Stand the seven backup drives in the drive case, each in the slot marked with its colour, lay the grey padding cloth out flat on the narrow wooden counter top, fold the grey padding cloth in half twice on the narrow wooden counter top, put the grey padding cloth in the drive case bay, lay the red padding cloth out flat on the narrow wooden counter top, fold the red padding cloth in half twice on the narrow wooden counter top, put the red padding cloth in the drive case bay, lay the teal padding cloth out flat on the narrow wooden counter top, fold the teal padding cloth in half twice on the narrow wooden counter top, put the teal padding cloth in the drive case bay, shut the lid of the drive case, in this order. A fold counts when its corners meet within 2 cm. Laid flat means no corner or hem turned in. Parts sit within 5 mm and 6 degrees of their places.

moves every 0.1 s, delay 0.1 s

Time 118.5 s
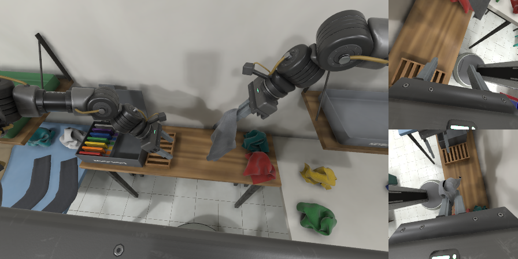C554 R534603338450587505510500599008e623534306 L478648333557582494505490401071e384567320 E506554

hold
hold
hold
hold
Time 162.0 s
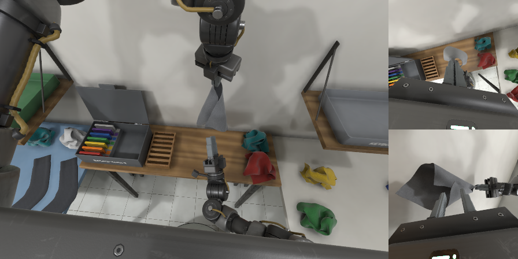C554 R517639343486441579453434442034e562641251 L519587360509594534584511447002e455506328 E506554

R498499504504501487500 L500497500
R499499503504501490500 L500497500
R499499502503501492500
R499500502502501494500 L500498500
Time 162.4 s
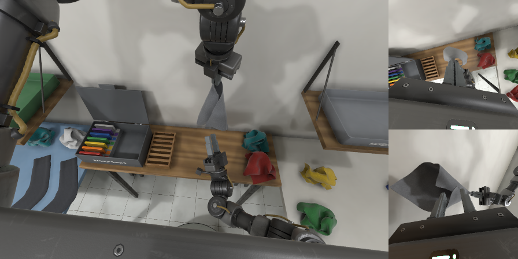C554 R517639344477439576442446439034e566640255 L519585360509594534584511447002e455506327 E506554

R499500501501500496500
R499500501501500498500
R500500500
hold
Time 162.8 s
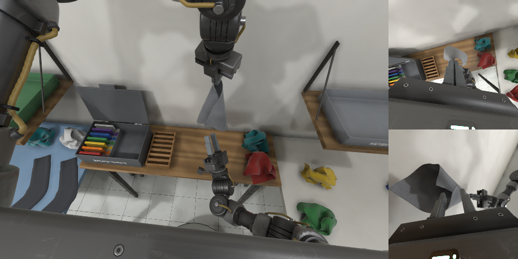C554 R517639345474439575439451439034e567640257 L519585360509594534584511447002e455505327 E506554

hold
hold
hold
hold
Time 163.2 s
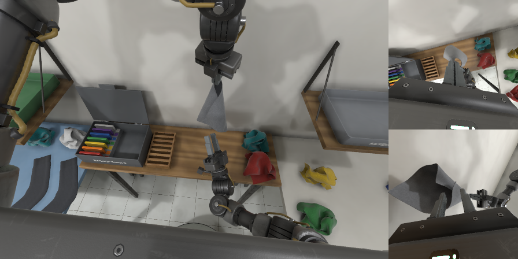C554 R517639345474439575439451439034e567640257 L519585360509594534584511447002e455505327 E506554

hold
hold
hold
hold
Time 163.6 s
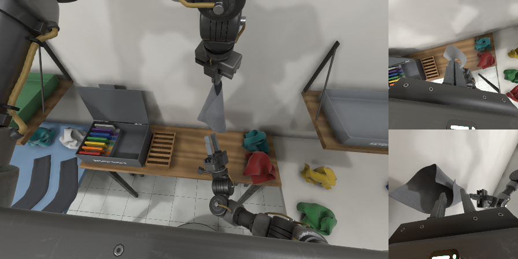C554 R517639345474439575439450439034e567640257 L519585360509594534584511447002e455505327 E506554

hold
hold
R499498502500500500496
R497497504500500500494
R495495506
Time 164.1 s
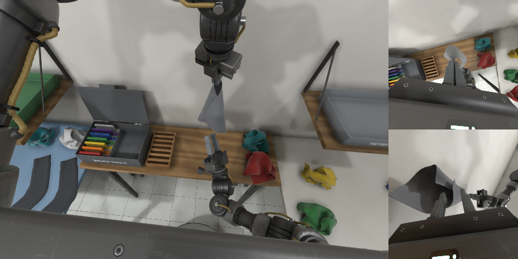C554 R517639345474439575439450439030e567640257 L519585360509594534584511447002e455505327 E506554

R493493508
R493491510
R493491511
R494490512
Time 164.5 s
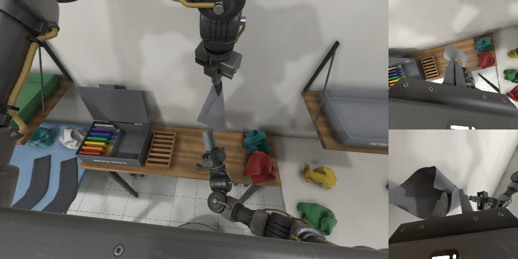C554 R514636348474439575439450439028e566639259 L519585360509594534584511447002e455505327 E506554

R495490512
R496490512
R495490512
R495490511
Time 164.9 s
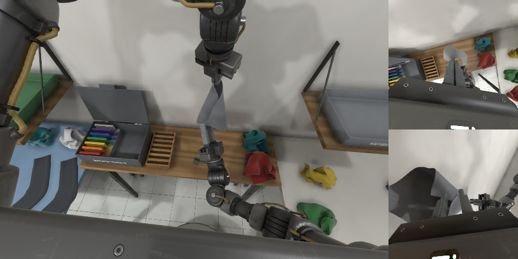C554 R512632353474439575439450438028e565638263 L519585360509594534584511447002e455505327 E506554

R496491510
R497493508
R498496505
R499498503
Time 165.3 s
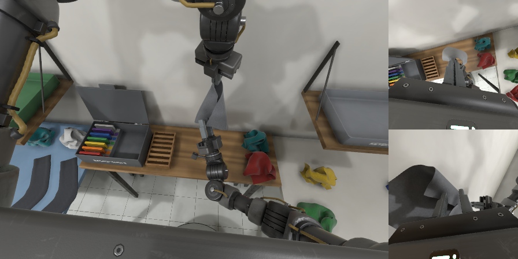C554 R510628357474439575439451438028e565636267 L519585360509594534584511447002e455505327 E506554

hold
hold
hold
hold
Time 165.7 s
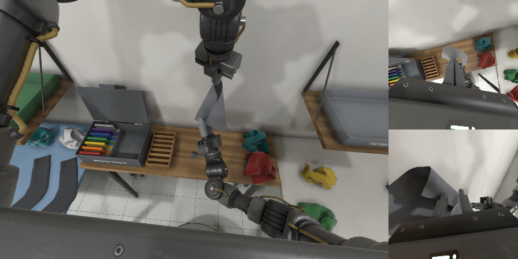C554 R510628358474439575439450439028e565636267 L519585360509594534584511447002e455505327 E506554

hold
hold
hold
hold
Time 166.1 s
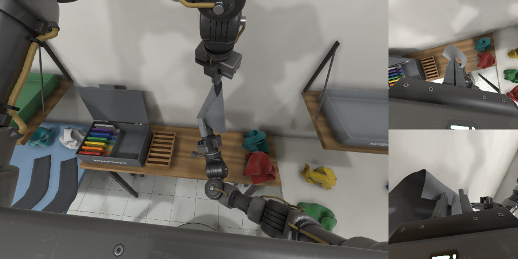C554 R510628358474439575439450439028e565636267 L519585360509594534584511447002e455505327 E506554

hold
hold
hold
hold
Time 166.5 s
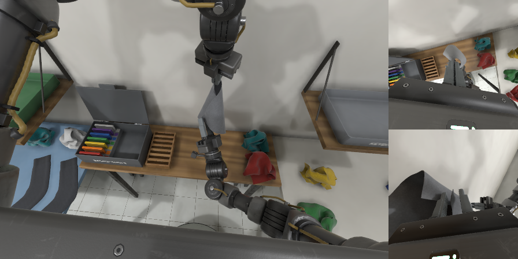C554 R510628358474439575439450439028e565636267 L519585360509594534584511447002e455505327 E506554

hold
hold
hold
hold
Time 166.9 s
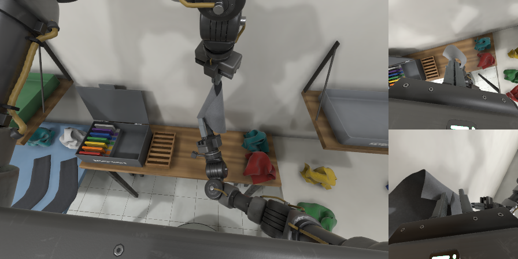C554 R510628358474439575439450439028e565636267 L519585360509594534584511447002e455505327 E506554

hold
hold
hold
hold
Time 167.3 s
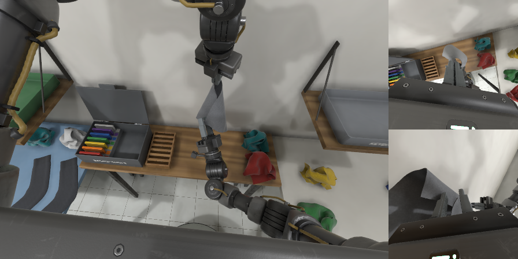C554 R510628358474439575439450439028e565636267 L519585360509594534584511447002e455505327 E506554

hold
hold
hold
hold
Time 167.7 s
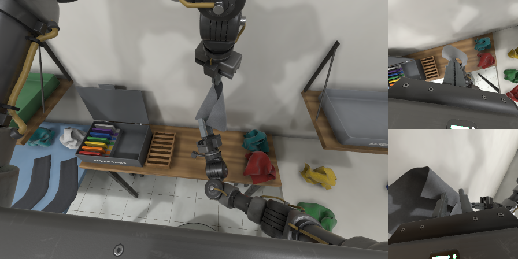C554 R510628358474439575439450439028e565636267 L519585360509594534584511447002e455505327 E506554

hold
R500499500500500500472
hold
hold
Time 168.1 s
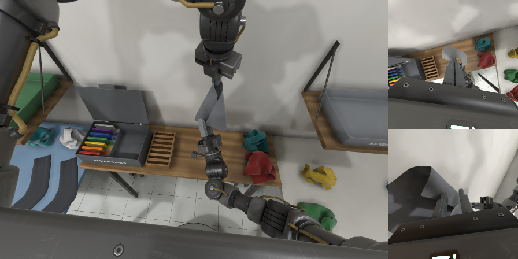C554 R510628358474439575439450439028e565636267 L519585360509594534584511447002e455505327 E506554

R500500499
hold
hold
R500500500
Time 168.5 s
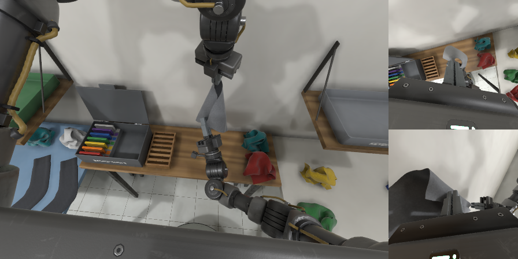C554 R510628358474439575439450439002e565636267 L519585360509594534584511447002e455505327 E506554

hold
hold
hold
hold
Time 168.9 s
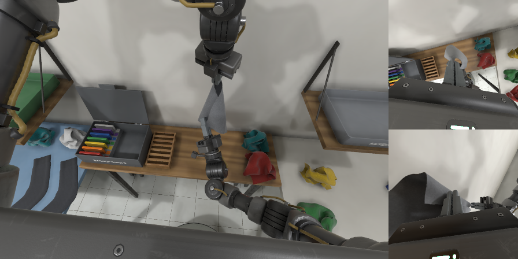C554 R510628358474439575439450439002e565636267 L519585360509594534584511447002e455505327 E506554

hold
hold
hold
hold
